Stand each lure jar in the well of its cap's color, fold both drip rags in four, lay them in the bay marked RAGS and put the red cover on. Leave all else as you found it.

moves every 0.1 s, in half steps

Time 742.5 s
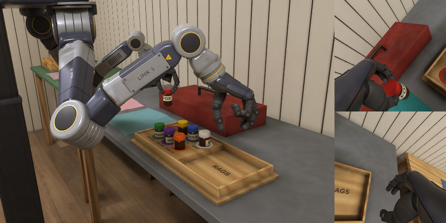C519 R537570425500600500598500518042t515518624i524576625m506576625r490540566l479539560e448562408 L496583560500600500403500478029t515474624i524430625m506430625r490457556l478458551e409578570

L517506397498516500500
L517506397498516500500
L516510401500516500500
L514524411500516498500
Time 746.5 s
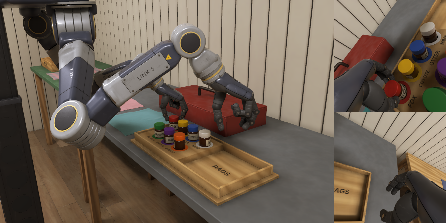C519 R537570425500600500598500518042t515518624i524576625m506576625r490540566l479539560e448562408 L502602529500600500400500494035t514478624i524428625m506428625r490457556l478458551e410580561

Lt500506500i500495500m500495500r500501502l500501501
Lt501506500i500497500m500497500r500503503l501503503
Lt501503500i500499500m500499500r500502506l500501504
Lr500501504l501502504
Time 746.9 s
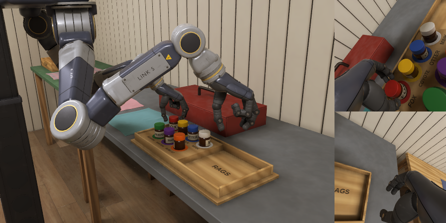C519 R537570425500600500598500518042t515518624i524575625m506576625r490540566l479539560e448562408 L502602529500600500400500494044t515483624i524425625m506424625r490460560l478460554e410580561

Lt500499500r500500503l501501506
Lr500500502l501501504
Lr500500502
Lr500500502l500500501
Lr500500502l500500501
Lr500500502
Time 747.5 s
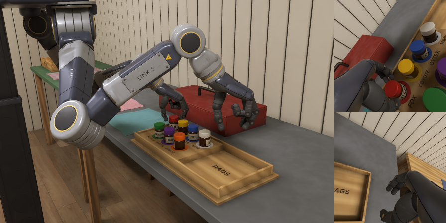C519 R537570425500600500598500518042t515518624i524576625m506576625r490540566l479539560e448562408 L502602529500600500400500494043t515482624i524425625m506425625r490460564l479461559e410580561

L496492499r500500502
L496478499
L498454502
L498430502
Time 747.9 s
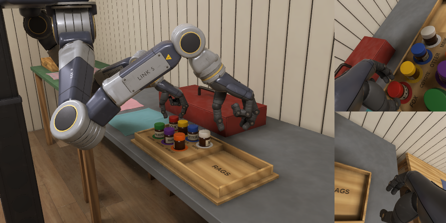C519 R537570425500600500598500518042t515518624i524576625m506576625r490540566l479539560e448562408 L502597529500600500400500494043t515482624i524425625m506425625r490460566l479461559e412579562

L498416500
L498410500
L498422502
L496446501
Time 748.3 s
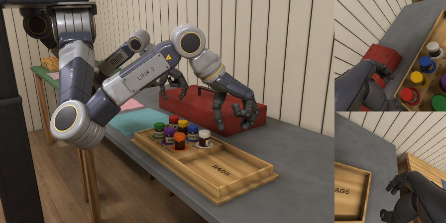C519 R537570425500600500598500518042t515518624i524576625m506576625r490540566l479539560e448562408 L502579529500600499400500494043t515482624i524425625m506425625r490460566l479461559e421573562

L498472502
L498488500
hold
hold
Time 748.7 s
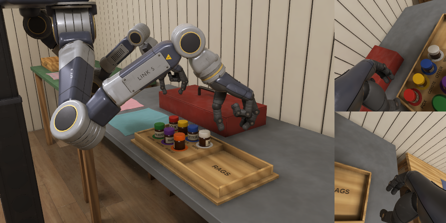C519 R537570425500600500598500518042t515518624i524576625m506576625r490540566l479539560e448562408 L502575529500600500400500494043t515482624i524425625m506425625r490460566l479461559e423571562

hold
B499503500
B496512500
B491524499
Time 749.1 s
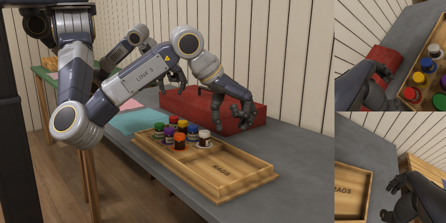C519 R535571426499600500598501518042t515518624i524576625m506576625r490540566l479539560e446562410 L500576531499600500400499494043t515482624i524425625m506425625r490460566l479461559e421571563

B487535499
B484545499
B481552499
B479556499
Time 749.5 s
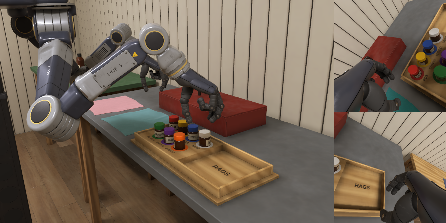C519 R516570440500600500598500518042t515518624i524576625m506576625r490540566l479539560e430562421 L481575544500600499400500494043t515482624i524425625m506425625r490460566l479461559e405572575

B479557499
B481555499
B482550499
B485543499
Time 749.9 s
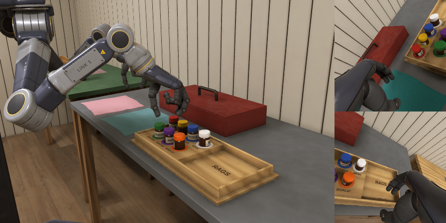C519 R495570454500600500598500517042t515518624i524576625m506576625r490540566l479539560e409562437 L461575559500600499400500495043t515482624i524425625m506425625r490460566l479461559e385571590

B488533499
B492521499
B496509500
hold
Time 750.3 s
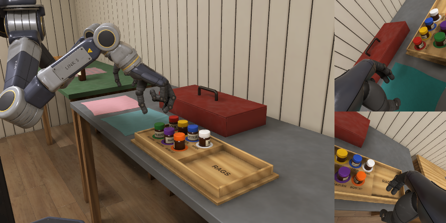C519 R488570459500600499599500517042t515518624i524575625m506576625r490540566l479539560e400562443 L454575564500600499400500495043t515482624i524425625m506425625r490460566l479461559e377571597

hold
hold
hold
hold
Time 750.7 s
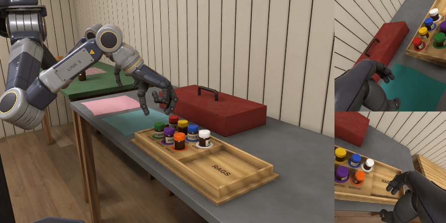C519 R489570459500600500599500517042t515518624i524576625m506576625r490540566l479539560e400562443 L455575563500600500400500495043t515482624i524425625m506425625r490460566l479461559e377571597

hold
hold
hold
Li500499500
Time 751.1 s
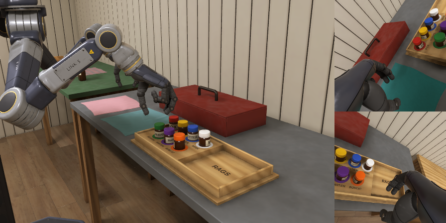C519 R489571459500600500599500517042t515518624i524576625m506576625r490540566l479539560e400562443 L455575563500600500400500495043t515482624i524425625m506425625r490460566l479461559e377571597

Lt500506501i500492502m500496501r500501504l500500501
Lt500517502i499483502m499486502r499501521l501503511
Lt500525500i498474499m498476501r497478548l500493536
Lt500523498i497481498m498475500r497448552l494462547
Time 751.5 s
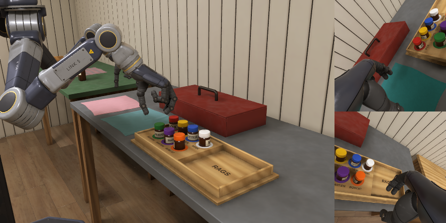C519 R489570459500600500599500517042t515518624i524575625m506576625r490540566l479539560e400562443 L455575564500600500400500495082t515502626i523403627m505407627r489454602l479462584e377571597

Lt500515497i498487497m499482498r498435533l492439533
Li499494498r500458509l494448510
Li500497499r501483499l498469494
Lr500492498l500487494
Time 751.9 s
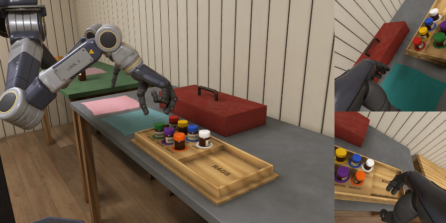C519 R489570459500600500599500517042t515518624i524576625m506576625r490540566l479539560e400562443 L455575564500600500400500495096t515512623i521394624m504394625r488400623l472401605e377571597

Lr500493499l500492496
hold
Ll500499500
Rt500496501i500505501m500502500r500500502
Rt500487502i499514502m500510501r500497513l501498506 Ll499500500
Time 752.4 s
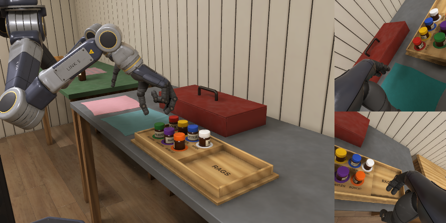C519 R489570459500600500599500517044t515518624i524576626m506576625r490540566l479539560e400562443 L455575563500600500400500495096t515512623i521394624m504394625r488393622l472396602e377571597

Rt500477500i498525500m499521501r498514542l500501528 Ll500499500
Rt500477499i498524498m498525500r495547553l496527547
Rt500481497i498515497m498521499r497561540l492561537
Rt500490498i499506498r499552515l493559516
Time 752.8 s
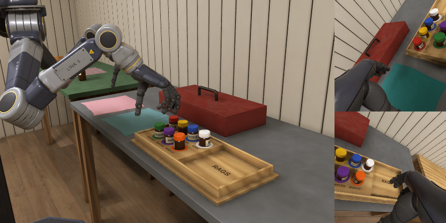C519 R489570459500600500599500517096t515492624i522603625m504601626r486578622l476563607e400562443 L455575564500600500400500495096t515512623i521394624m504394625r488393622l472395602e377571597

Rr501524500
Rr501512498l500513495
R495498505t500505501i500496500m500495499r500497499l500485504 L495500503t500490501i500504501m500505500r500505500l500504502
R490502520500498500500t500511501i500489500m500488499r500489500e505516515 L492502511t500483501i500512501m500512500r500512500l500509505
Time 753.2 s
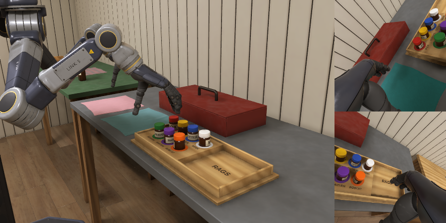C519 R489570459500600500599500517096t515489623i521602625m504605625r487603622l472597605e400562443 L455575564500600500400500495096t515511623i521395624m504395625r488394622l472396602e376572597

R484506540500496500500t500514501m500488500r500488500e509534535 L488504520500498500500t500484501i500515501m500512500
R476512569500494500500t500513500i500494498m500487500r500488500l501493501e510552559 L483508535t500487500i500512500m500512500r500511500
R468518589502492500500t500512500i500492499m500487500r500488500e511562578 L476514550498496500500t500486500i500511500m500512500r500511500l501509503
R463520601502490500500t500513500i500487500m500488500r500488500e506562589 L471518562t500493500i500512500m500512500r500511500l501511503
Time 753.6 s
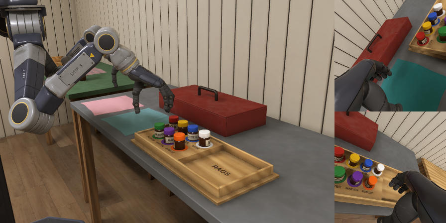C519 R484574473500600501598500522069t515505624i521590625m504588625r487587622l473580610e402572456 L451578571500600499400500493065t515491624i521412625m504410625r488409622l472406607e371575599

R461520602502490500500t500507500i500491500r500496500l500502500e500552590 L468518567498496500500t500493500i500511500m500512500r500511500
R461520602502490500500t500509500m500499500r500497500e491538574 L466518569498494500500t500495500i500501500m499500500r500506500l500507500
R463522603500490500500t500502500i500497500m500497500r500497500l500500499e485528556 L466520569500494500500t501484498i500504499m500501499r500505500l500505500
R463522603500490500500t500502500i500498500m500499500e482522547 L468520569500496498500t500499500i500502500m500501500r500503500l500505500
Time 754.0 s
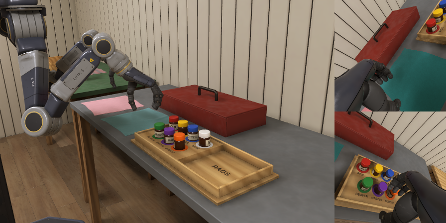C519 R476578496500600501596500529051t515515624i521581625m504582625r487580622l473582610e400582472 L444582586500600498401500489048t515481624i521420625m504417625r488419622l473417609e360580602

R463520603502490500500t501513498i500491499m500494499l500498500 L468520569500496500500t501490498i500510499m500507499r500503500
R461520604502490502500t500501500i500498500m500497500 L466520569498494500500t500507501i500501500m500503500
R462522605502490500500t500509499i500495500m500497500 L468520569498494500500i500499500m500502500
R463522603502490500500t499494501i500502501m500500501 L468520569500496500500
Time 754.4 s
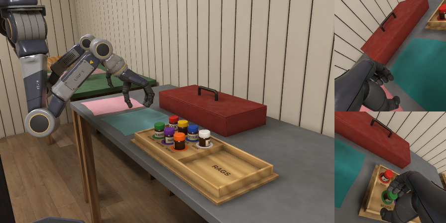C519 R468584519499600502593500536041t515521624i521576625m504577625r487578622l473580609e395586483 L438587601501600497401501485042t515481624i521425625m504422625r488422622l473420609e350584601

R463520603502490500500 L468518567500496500500
R463522603502490500500 L468520569498494500500
R463522603502490500500e507500506 L468520569498494500500
R463522601502490500500i500501500e526496495 L468520569500496500500
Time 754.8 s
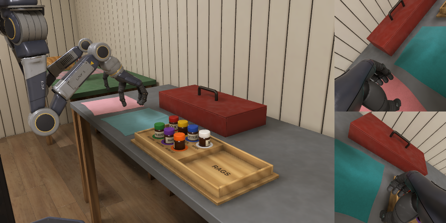C519 R461588542498600503590500543045t515517625i521577626m504578625r487578622l473580609e394586488 L431591617502600495402501482046t515484624i521423625m504422625r488422622l473420609e344585600

R463522601502490500500e544494493 L468520567500496500500
R463522603504490501500e560490498 L468520567498494500500
R463520601504490501500e570488508 L468520567498494500500
R463520601502490500500e573484523 L468520567500496500500
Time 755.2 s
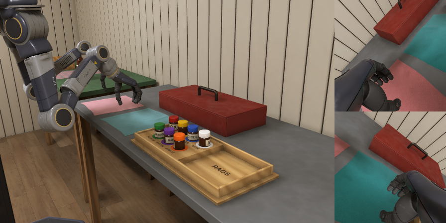C519 R453594565498600504587500550046t515516625i521577626m504578625r487578622l473580609e407584488 L424596632502600494402501478046t515484624i521423625m504422625r488422622l473420609e341586599

R463522603502490500500e572480537 L468520567500496498500
R463522603504490501500e564478548 L468520569498494498500
R463520601504492501500e556478558 L466520569498494500500
R465520601504492501500e550476567 L468518567500496500500
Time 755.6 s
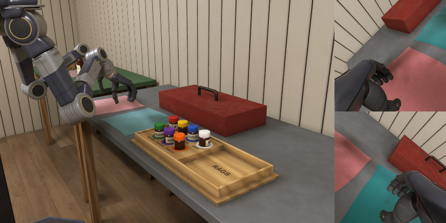C519 R445599588497600505583500556046t515516625i521577626m504578625r487578622l473580609e422579499 L417601647503600493403501474046t515484624i521423625m504423625r488422622l473420609e340586601

R465522601504490501500e541474571 L468520565500496500500
R465522601502490500500e530472575 L469528563500494500500
R466524597502490500500e519472577 L472536556500494500500
R468540585504492501500e505478564 L480544539
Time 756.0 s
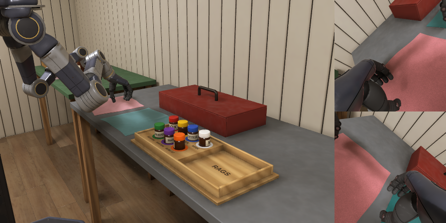C519 R437604611496600505578500562046t515516625i521577626m504578625r487578622l473580609e429573516 L411607662503600493404501471046t515484624i521423625m504423625r488422622l473420609e340585604

R476554567504494501500 L487546522
R487552536502496500500 L494536509
R496540509 L498522502
R500522498 L498510498
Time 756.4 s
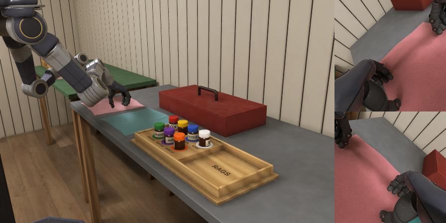C519 R433615621496600506576499565046t515516625i521577626m504578625r487578622l473580609e428572523 L409616665503600493404501471046t515484624i521423625m504423625r488422622l473420609e339585603

hold
hold
L500498498
hold
L501498496
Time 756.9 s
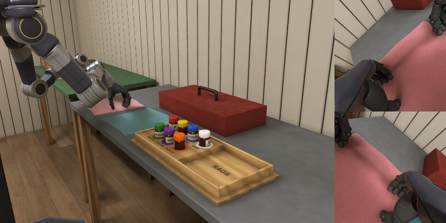C519 R433616621496600506576499565046t515516625i521577626m504578625r487578622l473580609e427572522 L409616665503600493404501470046t515484624i521423625m504423625r488422622l473420609e339585603

R503498496 L503498495
hold
hold
hold
R498502498 L498500498
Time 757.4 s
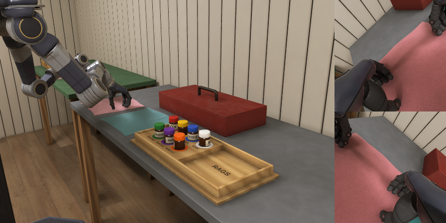C519 R434616621496600506576499565046t515516625i521577626m504578625r487578622l473580609e427572522 L410616665503600493404501471046t515484624i521423625m504423625r488422622l473420609e339585603

R498508498 L498508498
R498508498 L498512498
L500510498
hold
